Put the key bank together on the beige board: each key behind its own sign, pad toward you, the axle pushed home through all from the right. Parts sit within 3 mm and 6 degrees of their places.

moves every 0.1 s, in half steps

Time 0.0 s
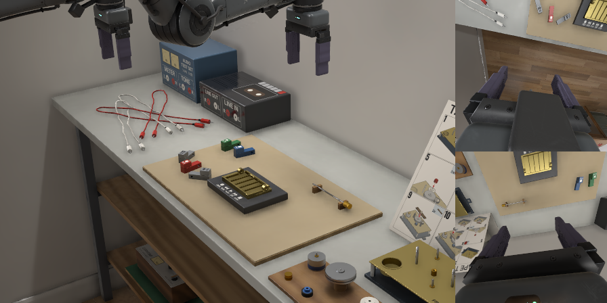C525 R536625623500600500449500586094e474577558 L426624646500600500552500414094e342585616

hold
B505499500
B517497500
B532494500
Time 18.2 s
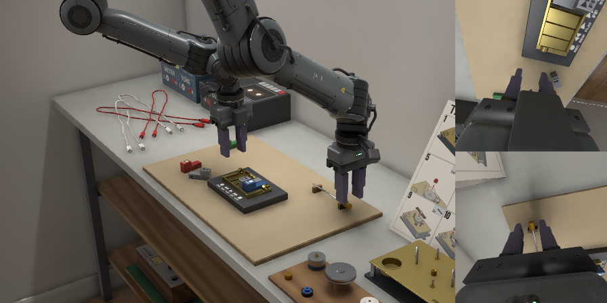C525 R556691590500600500414500449035e504586538 L492685646500600499417500445038e410592650

L482506611500494500500
L482508611
L485510606500496500500
L487514589
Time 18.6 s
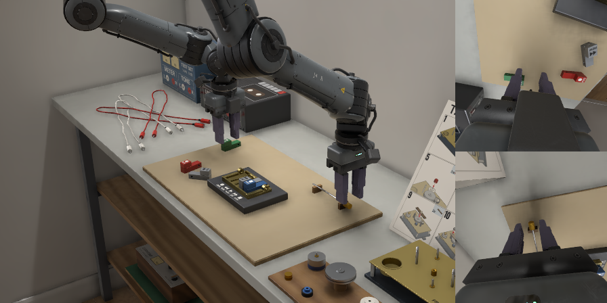C525 R556691590500600500414500449035e504586538 L488687670500600499419500442038e410591656

L489516565502496501500
L493514537
L498508517
L500504506
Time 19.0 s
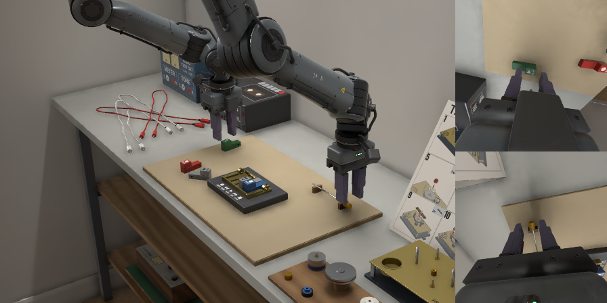C525 R556691590500600500414500448035e504586538 L486690680500600500420500440038e412590660

hold
hold
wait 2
L498508501
L498518501
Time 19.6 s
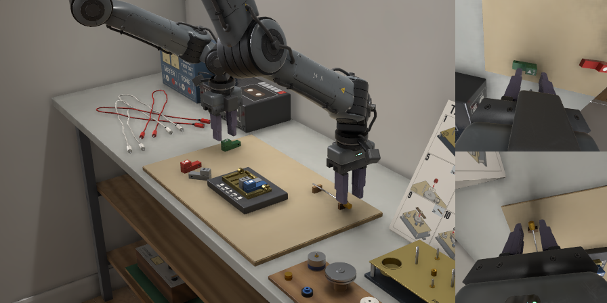C525 R556691590500600500414500448035e504586538 L486691680500600500420500440038e413590660

L500522500
L502520499
L502514499
L500508500
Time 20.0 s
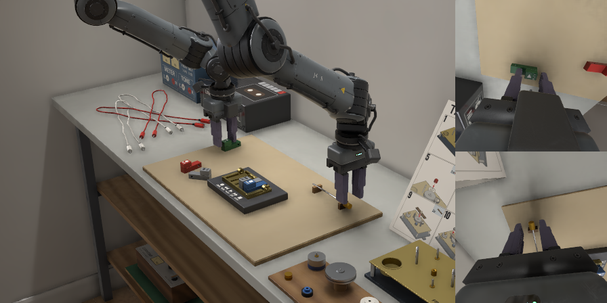C525 R556691590500600500414500449035e504586538 L486695680500600500420500440038e415590661

hold
hold
L500500500499500498475
hold
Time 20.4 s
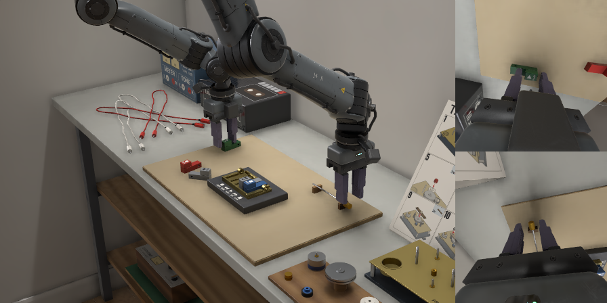C525 R556691590500600500414500448035e504586538 L486695680500600500420500440038e415590661

hold
hold
hold
hold
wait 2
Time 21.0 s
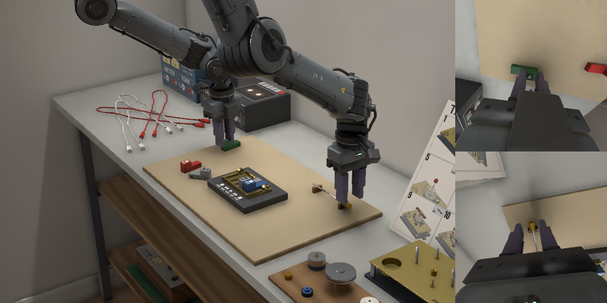C525 R556691590500600500414500448035e504586538 L486695680501600500420500440023e415590661

L500486500
L499470498
L501450481
L505442459501502502500
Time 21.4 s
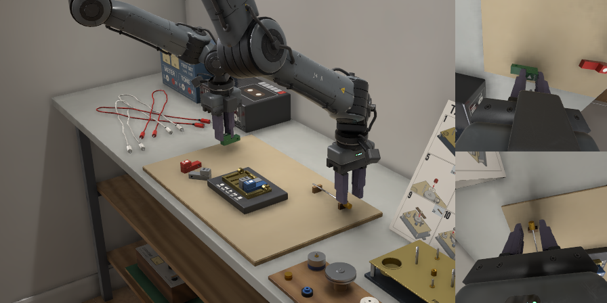C525 R556691590500600500414500448035e504586538 L486689679501600500420501440023e411590660

L508460431499504502500
L509482411498504501500
L510494400500504500500
L510498398500506500500
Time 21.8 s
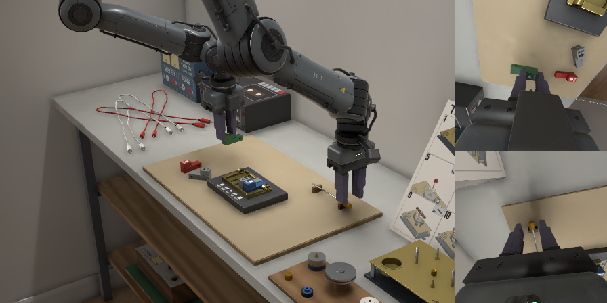C525 R556691590500600500414500449035e504586538 L488683661500600500418500443023e407592653

L510496400500506500500e498504471
L510496400500504500500
L511496397500504500500
L511496402500506500500
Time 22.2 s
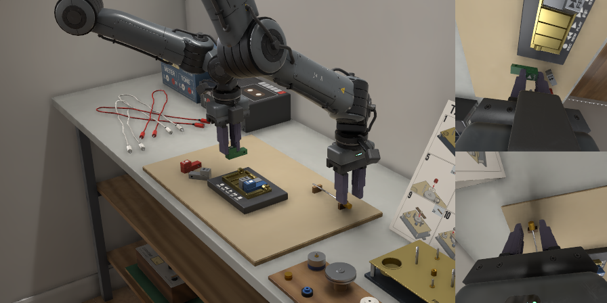C525 R556691590500600500414500449035e504586538 L490682638500600500416500446023e408592648

L511498404
L514500407498504499500
L517504427
L518508452
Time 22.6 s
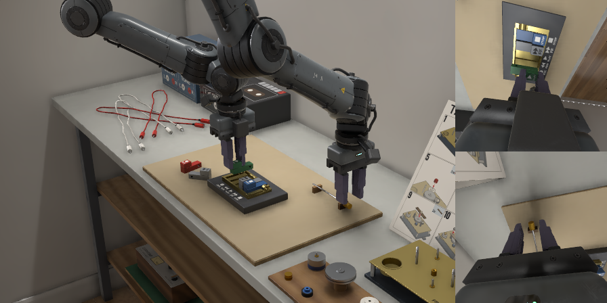C525 R556691590500600500414500449035e504586538 L493682619500600499414500448023e414592644

L514508474
L506506486
hold
L500500500
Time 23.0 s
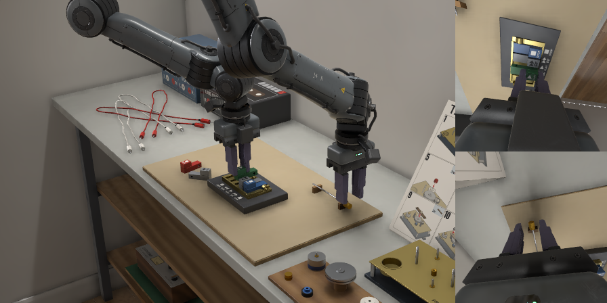C525 R556691590500600500414500448035e504586538 L495684615500600499414500448023e417592642

hold
hold
L500508500
L500514500502500501500
L500518500
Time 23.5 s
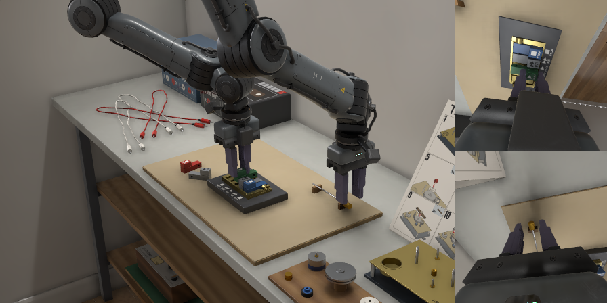C525 R556691590500600500414500449035e504586538 L495685615500600500414500448023e418592642

L500518500500500500500
L500514500
L502508499500500500510
L500504500500500500509
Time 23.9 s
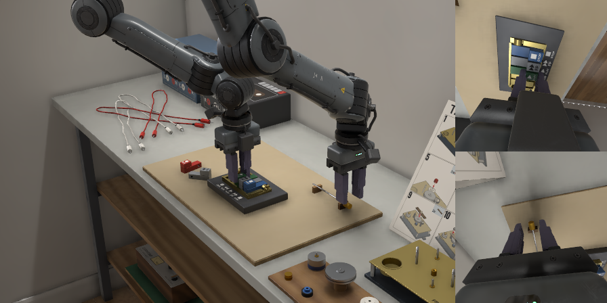C525 R556691590500600500414500448035e504586538 L495688615500600500414500448023e420592642

hold
hold
L500500500
hold
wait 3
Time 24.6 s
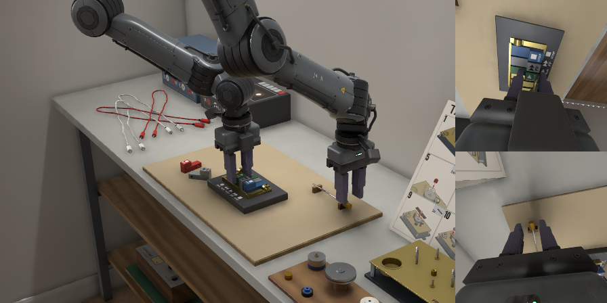C525 R556691590500600500414500448035e504586538 L495689615500600500414500448032e420592642

L497484505
L492470510500496500500
L486474516500470500500
L480488518500442500506
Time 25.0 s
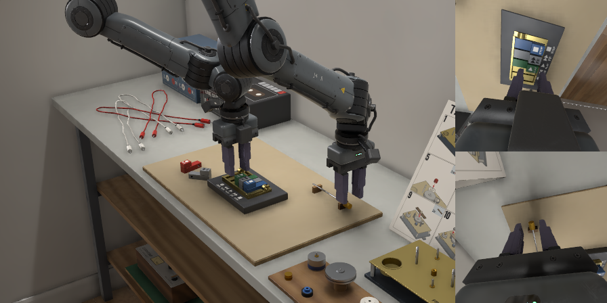C525 R556691590500600500414500448035e504586538 L494684617500600500420500440032e415592642

L477498521500428500500
L476504525500422500500
L476506525500422500500
L475506523500422500500
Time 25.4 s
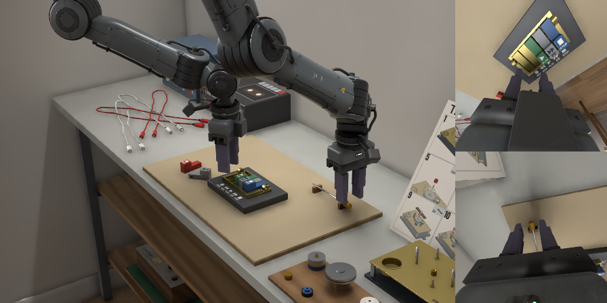C525 R556691590500600500414500449035e504586538 L488684622500600499466499406038e407593637

L473506524502422499500
L476506525502422499500
L475506523500424500500
L475506523501424502500
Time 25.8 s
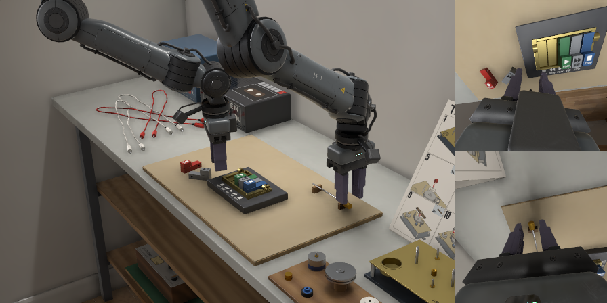C525 R556691590500600500414500449035e504586538 L483686628500600500525500403038e401592630

L475506523501422502500
L476508525502422499500
L475510523502424499500
L477512523500426500500
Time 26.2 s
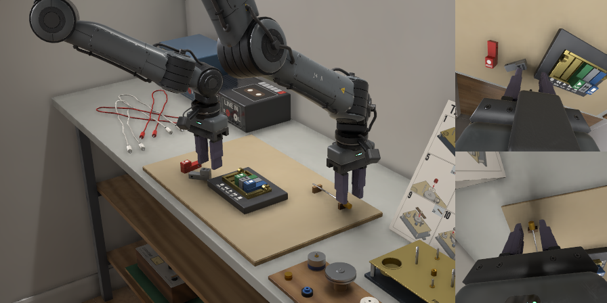C525 R556691590500600500414500448035e504586538 L477687633500600500575500434038e400590621

L482512517500436500500
L485510512500452500500e504496482
L492506508500472500500e497500503
L496502507502486499500e496502507
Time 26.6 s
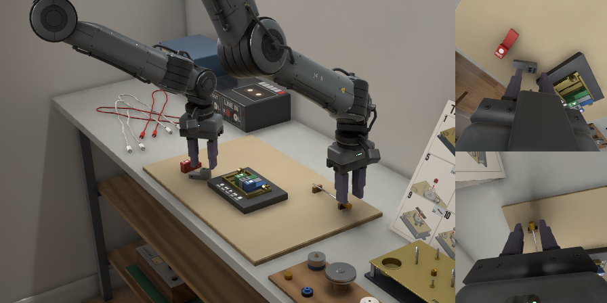C525 R556691590500600500414500449035e504586538 L474689636500600499594500466038e401589616

hold
hold
L502500499
hold
L500502500
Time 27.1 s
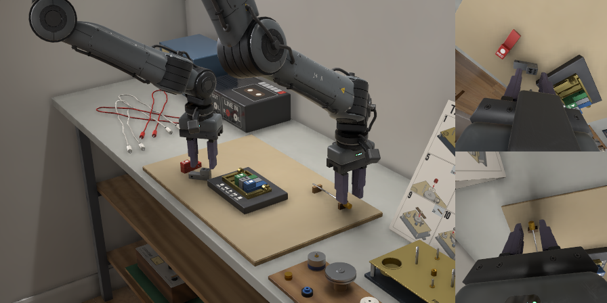C525 R556691590500600500414500448035e504586538 L474690636500600500595500469038e400589616

L502510499
L501518498
L501520498
L500520500e508504512
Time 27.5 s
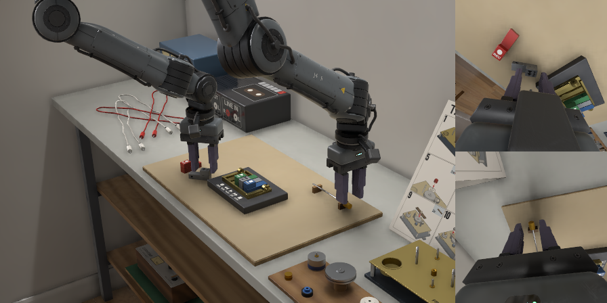C525 R556691590500600500414500449035e504586538 L474693636500600500595500469038e402589616

L500516500e502506516
L499510502e499504513
hold
hold
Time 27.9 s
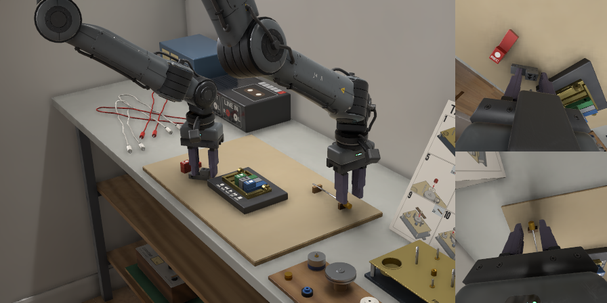C525 R556691590500600500414500449035e504586538 L474695636500600500595500469038e402590619

hold
L500500500500500500475
hold
hold
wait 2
